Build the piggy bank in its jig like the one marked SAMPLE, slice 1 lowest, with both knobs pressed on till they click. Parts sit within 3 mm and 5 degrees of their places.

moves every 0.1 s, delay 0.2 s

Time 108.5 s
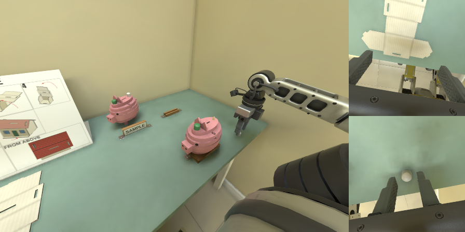C536 R571589343500600500580500560034e614544286 L416537254500600500582500557110e392495187 E465535

hold
hold
R500499500500500500466
hold
hold
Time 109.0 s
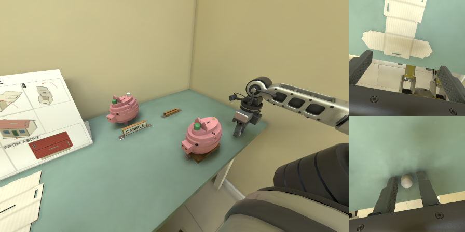C536 R571593343500600500580500560034e614544285 L416537254500600500582500557110e392495187 E465535

hold
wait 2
R498489500
R495478499
R483469494e495500512
R470464490e493498518
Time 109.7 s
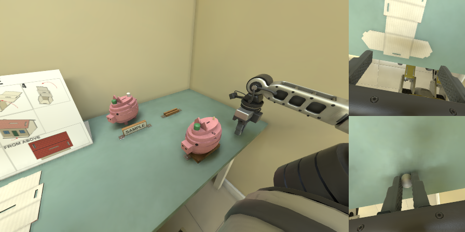C536 R571590343500600500580500560017e614543285 L416537254500600500582500557110e392495187 E465535

R464462489e489491526
R462462488e487488528
R461462487
R461461488
R462463488
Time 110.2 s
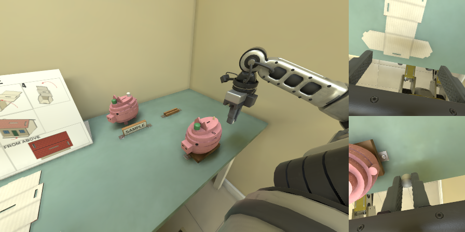C536 R553569338500600500580499560017e609540296 L416536254500600500582500557110e392495187 E465535

R465467489
R474484492
R485502496
R494507498
R498503500
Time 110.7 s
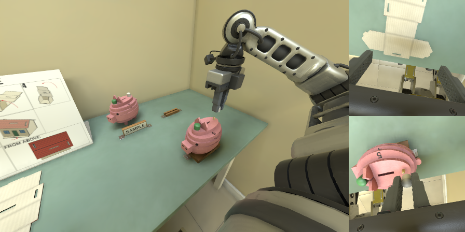C536 R536555332501600500580500560017e598530311 L416537254500600500582500557110e392495187 E465535

hold
hold
R501505500
R501509499
R500510499
R500508500
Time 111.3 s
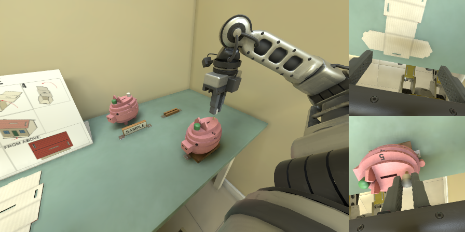C536 R535557332500600500580500560017e598531312 L416536254500600500582500557110e392495187 E465535

R500507500
R500506500
hold
R500501500
hold
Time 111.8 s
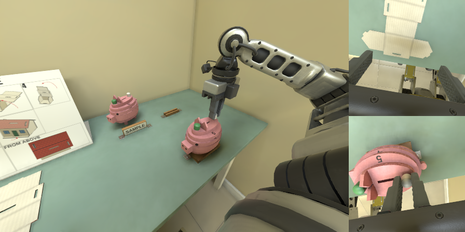C536 R535561332500600500580500560017e599532311 L416536254500600500582500557110e392495187 E465535

hold
R500503500
R500506500
R500506500
R500506500
R500508500
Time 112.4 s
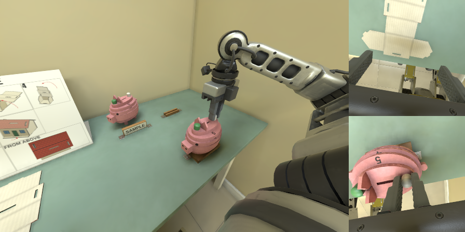C536 R535563332500600500580500560017e599532310 L416536254500600500582500557110e392495188 E465535

R500510500
hold
hold
R500505500
R501502500
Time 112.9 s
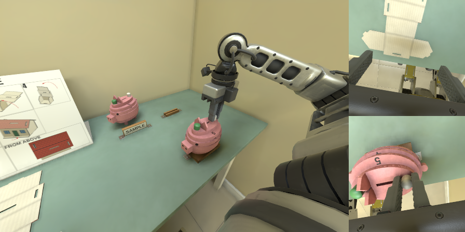C536 R535564332500600501580500560017e599533310 L416537254500600500582500557110e392495188 E465535

R500500500
R500497500
R500496500
R500496500
hold
R500499500
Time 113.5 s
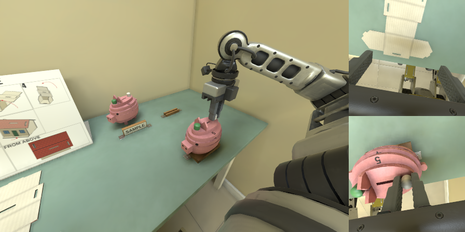C536 R535563332500600500580500560017e599532310 L416536254500600500582500557110e392495187 E465535

hold
hold
R500501500
R500502500500500500513
hold
hold
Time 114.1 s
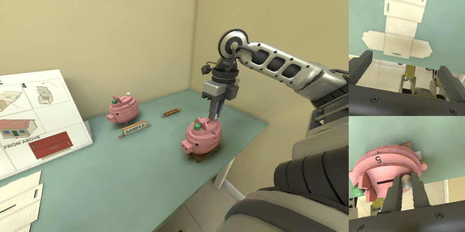C536 R535562332500600500580500560017e599532310 L416536254500600500582500557110e392495187 E465535

hold
R500499500
R500492500
R500485500500500500470
R500487500
R500494500
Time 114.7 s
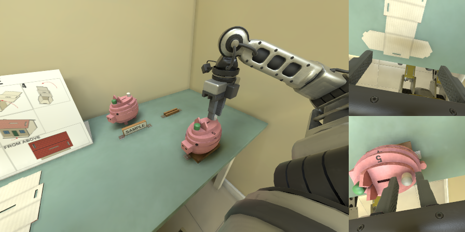C536 R535560332500600500580500560030e599532311 L416536254500600500582500557110e392495187 E465535

R500502500
R500508500
R500511500
R500511500
R500516500
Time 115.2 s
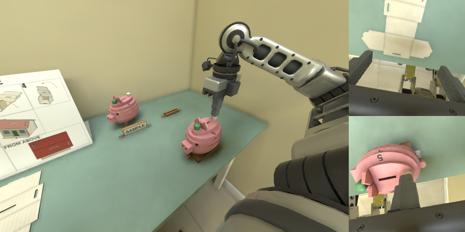C536 R535559332500600500580500560000e598532311 L416536254500600500582500557110e392495187 E465535

R500519500
R500520500
R500519500
R500513500
R500506500
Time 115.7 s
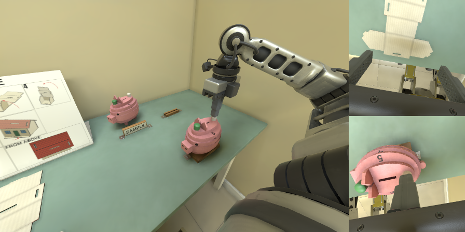C536 R535560332500600502580499560000e599532311 L416537254500600500582500557110e392495188 E465535

R500499500
R500493500
R500492499
hold
R500499500
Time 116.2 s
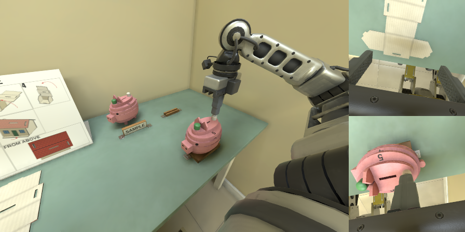C536 R535557332500600500580500560000e598531312 L416536254500600500582500557110e392495187 E465535

hold
R500501500500500500528
R500504500
R500508500500500500526
R500513500
R500515500
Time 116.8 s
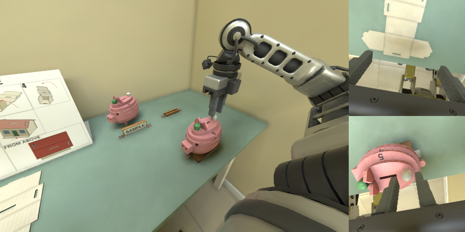C536 R535558332500600500580500560029e598531311 L416536254500600500582500557110e392495187 E465535

R500510500
hold
hold
R500500500500500501471
hold
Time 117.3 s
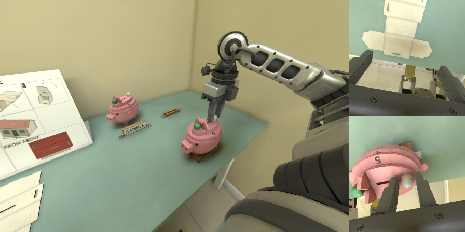C536 R535563332500600500580500560029e599533310 L416536254500600500582500557110e392495187 E465535

R500500500500500500500
hold
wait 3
R500498500
R500497500
R500497500
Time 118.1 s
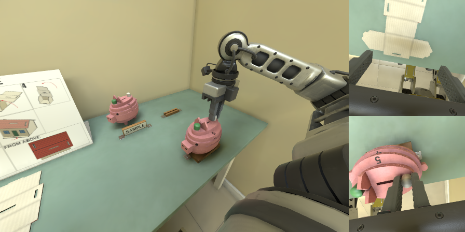C536 R535563332500600500580500560017e599533310 L416536254500600500582500557110e392495187 E465535

hold
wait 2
R500501500
R500503500
hold
R500501500500500500513
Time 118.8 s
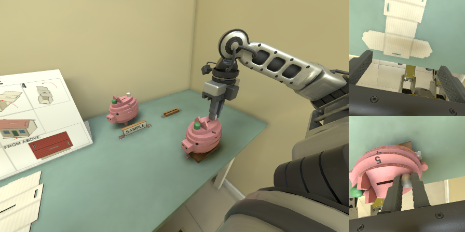C536 R535562332500600500580500560017e599532310 L416536254500600500582500557110e392495187 E465535

R500500500
hold
hold
R500498500
R500491501
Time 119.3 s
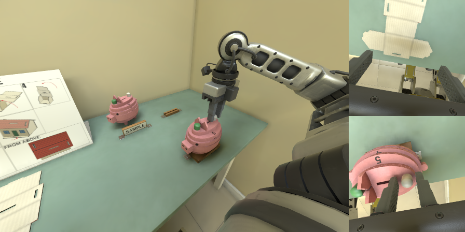C536 R535563332500600500580500560030e599533310 L416536254500600500582500557110e392495187 E465535

R502482505
R509478518
R514478530e496492503
R514481531e496487502 Le500498500
R512484527e497485500
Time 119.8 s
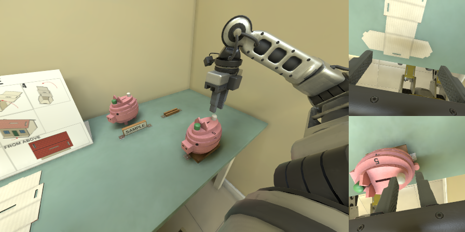C536 R538555337500600500580500560030e598531312 L416537254500600500582500557110e392495187 E465535

R512486526e497486500
R514484529e495484501
R516481534e492481503
R515482532e491481503
R511487524
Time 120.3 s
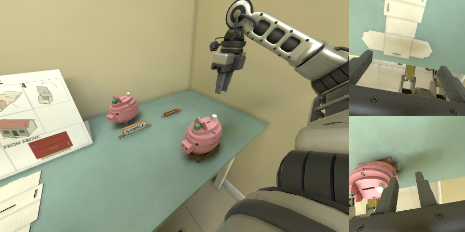C536 R545545354500600499580501560030e596523312 L416536254500600500582500557110e392494187 E465535

R506492514
R502497506
hold
hold
hold
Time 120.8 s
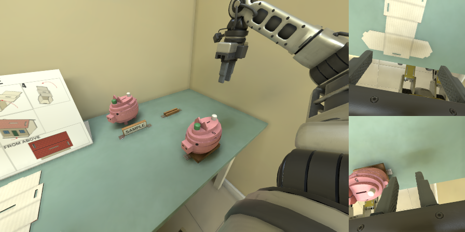C536 R549540363500600500580500560030e592517314 L416536254500600500582500557110e392494187 E465535

hold
hold
hold
hold
hold
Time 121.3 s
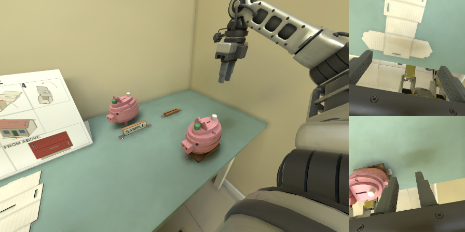C536 R549540363500600500580500560030e592517314 L416536254500600500582500557110e392494187 E465535

hold
hold
hold
hold
hold
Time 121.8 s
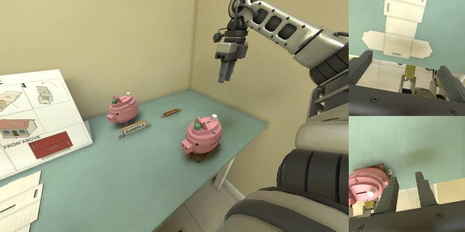C536 R549540363500600500580500560030e592517314 L416536254500600500582500557110e392494187 E465535

done
